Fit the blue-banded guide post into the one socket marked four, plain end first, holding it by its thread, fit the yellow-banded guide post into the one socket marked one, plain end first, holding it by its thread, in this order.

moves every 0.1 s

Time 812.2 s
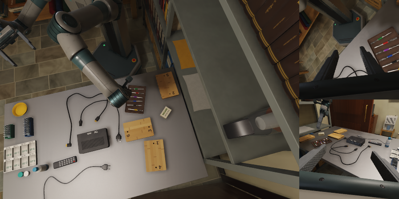C573 R325697371570523433429513431128e260747467 L454717341483579558584543466061e417629362

L508521496492526494496e451528501
L509521495492525494500e451530503
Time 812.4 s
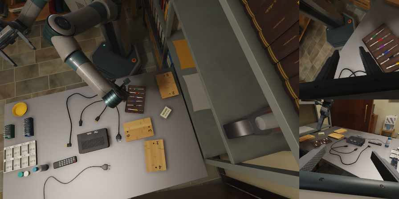C573 R325697371570523433429513431128e260747467 L455720340491582557581539456057e410633362

L509521495492525494497e455527505
L509521494492525494500
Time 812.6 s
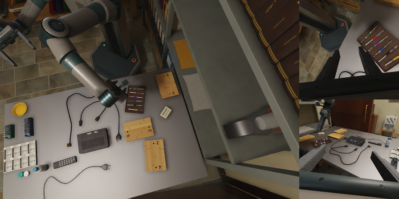C573 R325697371570523433429513431128e260747467 L456723340501584554576535445054e403637363

L509521493492525493497
L509520493492525493500
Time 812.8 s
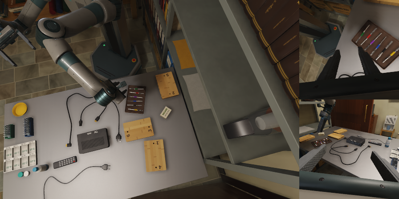C573 R325697371570523433429513431128e260747467 L458728338513586549567529431051e397640364

L509520492492525494497
L508520492492526494500
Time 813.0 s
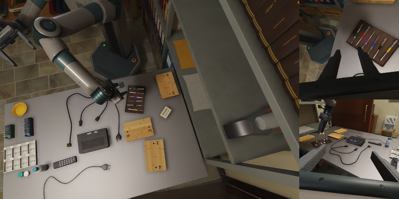C573 R325697371570523433429513431128e260747467 L459731337521588543558524422048e392641366

L508520491492526494500
L508520490491526494500e475504516
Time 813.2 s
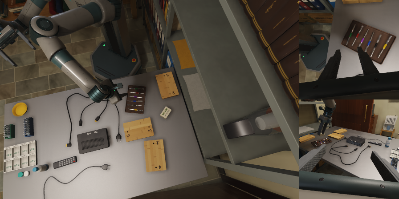C573 R325697371570523433429513431128e260747467 L460734335529589536547519414048e388642369

L509519489491525494500e478502515
L509519489491525494500e480501515
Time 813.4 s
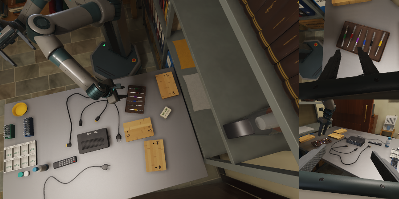C573 R325697371570523433429513431128e260747467 L461737334536589527536514408048e385642371

L509518488492525494497e481502514
L508518488492525494500e484501513
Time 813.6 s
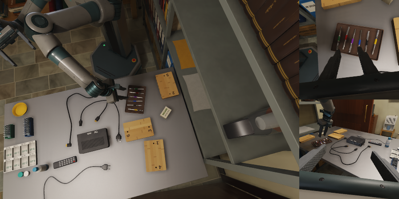C573 R325697371570523433429513431128e260747467 L462740332542589519524509403045e382642373

L508517487492524494500e488500510
L508518488493521495500e493500506
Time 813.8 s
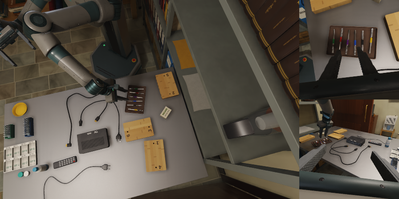C573 R325697371570523433429513431128e260747467 L464743330546588509512504401045e380642375

L507517488494517496500e498502501
L506514491496511497500e500503498
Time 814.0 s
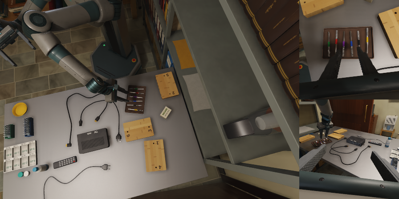C573 R325697371570523433429513431128e260747467 L465746328549587503503501400045e380641376

L504509494
hold
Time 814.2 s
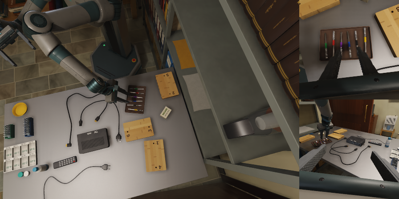C573 R325697371570523433429513431128e260747467 L465747327550587500500500400045e380641375

hold
hold
hold
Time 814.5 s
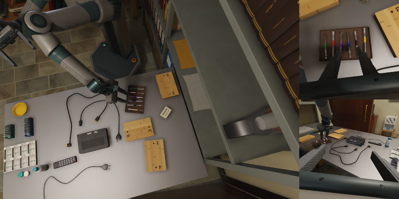C573 R325697371570523433429513431128e260747467 L465747327550587500500500400045e380641375

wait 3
L501499501
hold
hold
L504510501500501500469
L506520502
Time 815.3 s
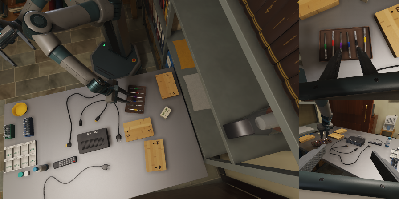C573 R325697371570523433429513431128e260747467 L465748327550587500499500400036e380641375

L508529502
L507531501
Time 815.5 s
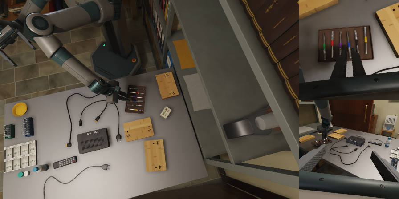C573 R325697371570523433429513431128e260747467 L466752327550587499499500400014e381643373

L505527501
L502522501
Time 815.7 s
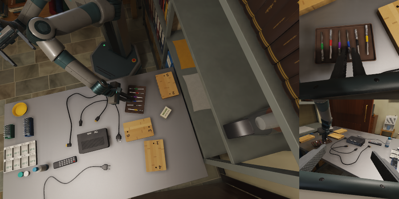C573 R325697371570523433429513431128e260747467 L467755327550587500499500400014e382646371

L501515501
L501511501
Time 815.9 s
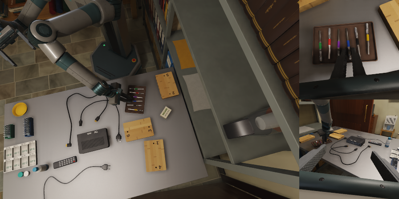C573 R325697371570523433429513431128e260747467 L467759327550587499499500400014e382648370

hold
hold
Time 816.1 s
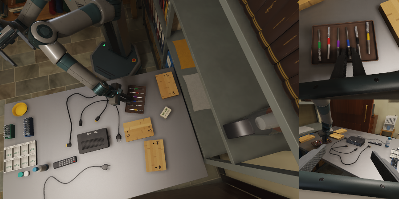C573 R325697371570523433429513431128e260747467 L467761327550587499499500400014e383648369

hold
L501500501500500500486
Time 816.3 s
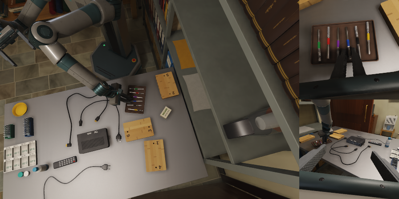C573 R325697371570523433429513431128e260747467 L468761327550587499499500400014e383649369

hold
hold
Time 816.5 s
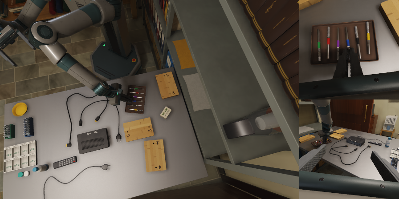C573 R325697371570523433429513431128e260747467 L468761327550587499499500400007e383649369

hold
L500499501
L500494501
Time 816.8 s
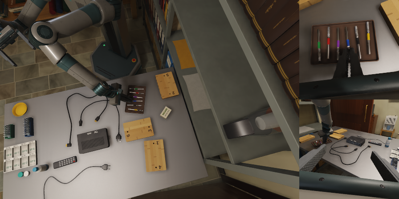C573 R325697371570523433429513431128e260747467 L468761327550587499499500400007e383649369

L500486501
L501470501
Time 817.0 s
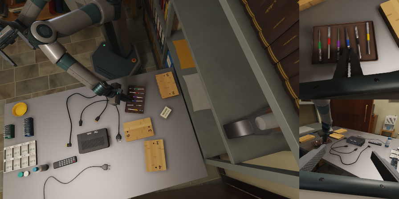C573 R325697371570523433429513431128e260747467 L467759327550587499499500400007e382648370

L501458501
L501462501
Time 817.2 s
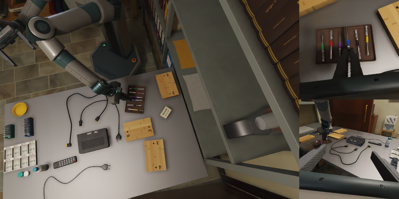C573 R325697371570523433429513431128e260747467 L467755327550587499499500400007e382645372

L501475501
hold
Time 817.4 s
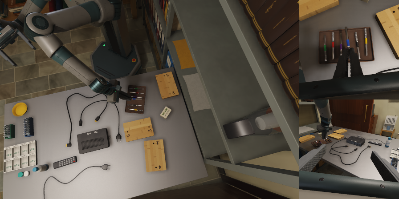C573 R325697371570523433429513431128e260747467 L467749327550587499499500400007e381642374

hold
hold
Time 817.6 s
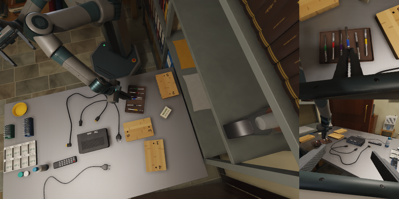C573 R325697371570523433429513431128e260747467 L468749327550587499499500400007e381642374

hold
L505490492496496504500e515488496
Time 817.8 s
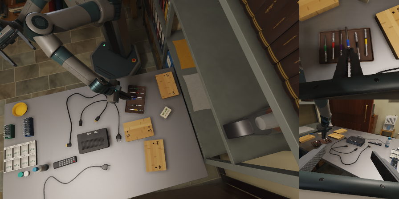C573 R325697371570523433429513431128e260747467 L468749327550587499499500400007e381642374

L509482482492492508500
L513473473488488512500
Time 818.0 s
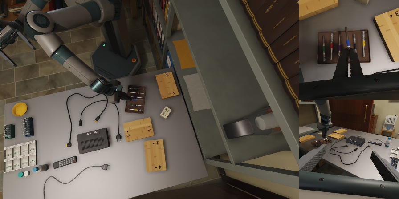C573 R325697371570523433429513431128e260747467 L469746324547589498503496400007e384639373

L516470468485486514500
L517468466484485515500
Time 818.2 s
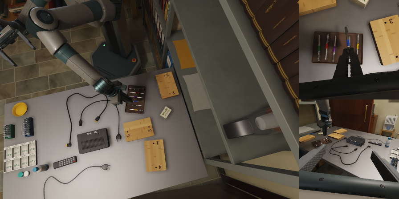C573 R325697371570523433429513431128e260747466 L471741319540591494511489401007e391634372

L517467465484484515500
L517468464484484515500
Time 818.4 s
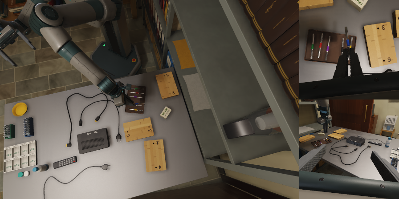C573 R325697371570523433429513431128e260747466 L473737314533594490521482404007e398629371

L517470463484484516500
L518473461484485515500
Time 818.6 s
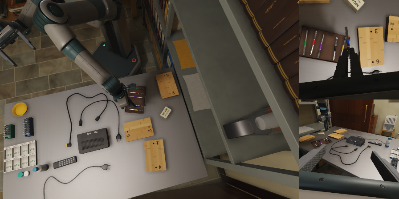C573 R325697371570523433429513431128e260747466 L476732308527595485530477408007e405625370

L518475460484485516500
L519479458484485515500e549487492
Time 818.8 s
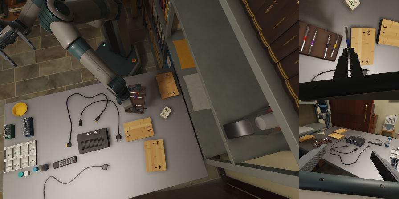C573 R325697371570523433429513431128e260747466 L479729302521596479540472412007e412622370

L519483457484484515500
L520487455484484515500
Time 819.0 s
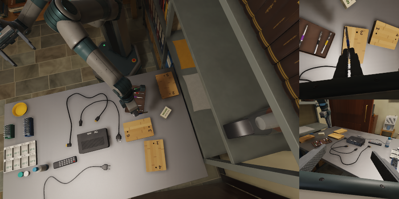C573 R325697371570523433429513431128e260747467 L481726295515595473549469418007e419620368

L520491454484484515500
L520494454483484515500
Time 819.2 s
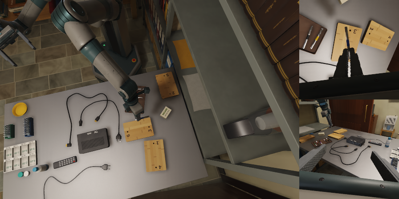C573 R325697371570523433429513431128e260747467 L484725288510594467558467426007e426620367

L520496453483484515500
L520498453483484515500e549508489
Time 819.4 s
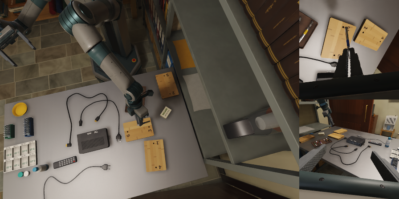C573 R325697371570523433429513431128e260747467 L487725281506591459567466434007e433620365

L519499453484484515500
L520499453484485515500
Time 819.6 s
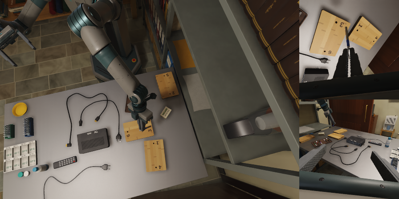C573 R325697371570523433429513431128e260747467 L490725276504589454573466440007e440622363

L519500453483485515500
L519500453483484515500
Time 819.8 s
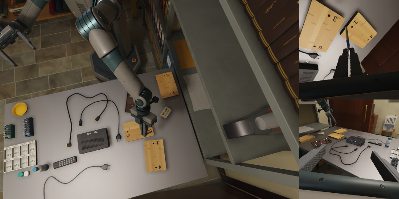C573 R325697371570523433429513431128e260747467 L493725266500584446581468451007e447624362

L519500453483484515500
L519499453484484515500e526529484
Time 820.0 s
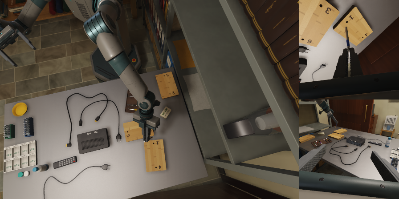C573 R325697371570523433429513431128e260747467 L496726259499579439587471461007e453627360

L519499453484484515500e515536479
L519500453484484515500e506542476
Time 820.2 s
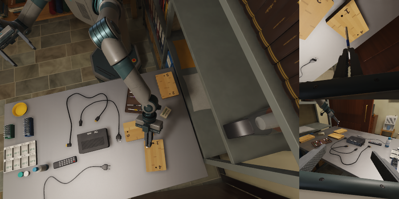C573 R325697371570524433429513431128e260747467 L499726252498574433592476470007e457631358

L518502453483484515500e502547475
L519505453483484515500e500552475
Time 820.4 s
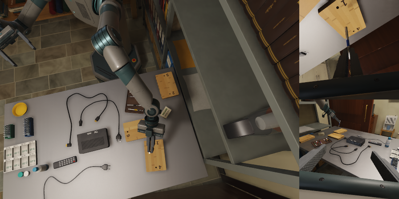C573 R325697371570524433429513431128e260747467 L502726244498568427596481480007e457638354

L519508453483484515500e499557475
L518512454483484515500e498562476
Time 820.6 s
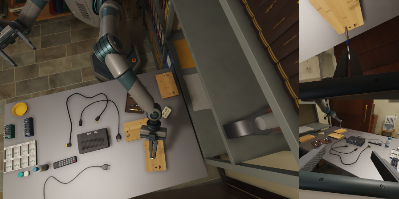C573 R325697371570524433429513431128e260747467 L505728237499562421599488490007e457645351

L516516456484485514500e498566478
L513518462487488511500e499565481
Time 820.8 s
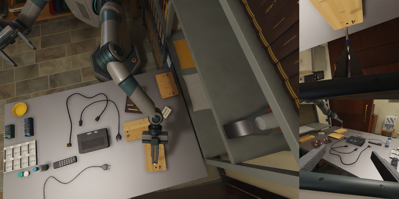C573 R325697371570524433429513431128e260747467 L508730230501555417600495498007e458654347

L511517470490492508500e500559486
L507513480e500547490
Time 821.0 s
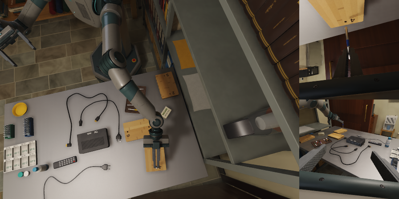C573 R325697371570524433429513431128e260747467 L510733225503551414600499503007e458663345

L503508489e499532494
Le497519497
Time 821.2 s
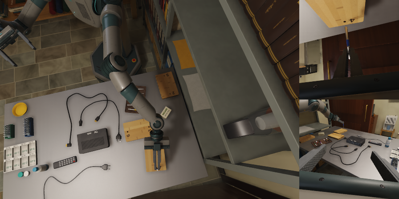C573 R325697371570524433429513431128e260747467 L510735223503550413600500504007e458669344

hold
L499499501
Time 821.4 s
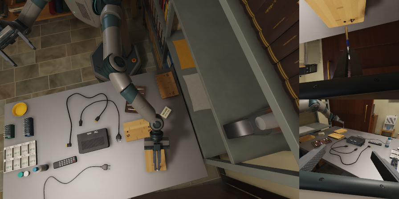C573 R325697371570523433429513431128e260747467 L510735223503550413600500504007e457671343

hold
hold
hold
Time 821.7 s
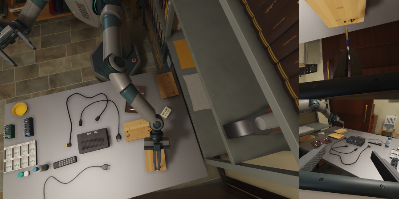C573 R325697371570523433429513431128e260747467 L510735223503550413600500504007e457671343

hold
L499497502
L498497502
hold
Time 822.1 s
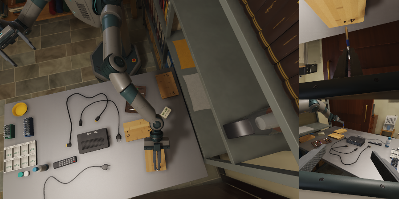C573 R325697371570523433429513431128e260747467 L510735223503550413600500504007e457671343

hold
hold
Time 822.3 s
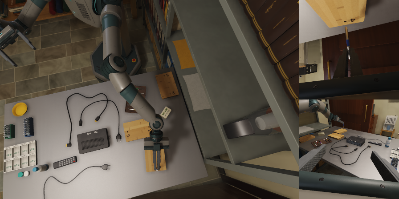C573 R325697371570523433429513431128e260747467 L510735223503550413600500504007e457671343

hold
L500505503
L500512503
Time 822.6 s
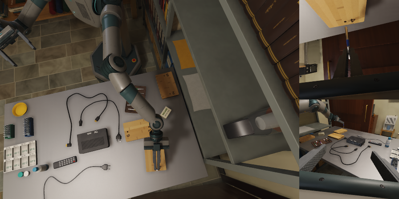C573 R325697371570523433429513431128e260747467 L510735223503550413600500504007e457671343

L500512503
L500508502
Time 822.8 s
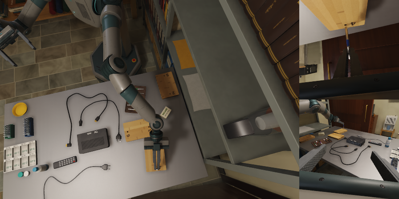C573 R325697371570524433429513431128e260747467 L510738223503550413600500504007e457672343

hold
hold
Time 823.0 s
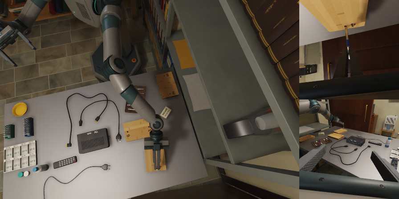C573 R325697371570523433429513431128e260747467 L510738224503550413600500504007e457673343

L499498502
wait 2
L499499501
L499500501
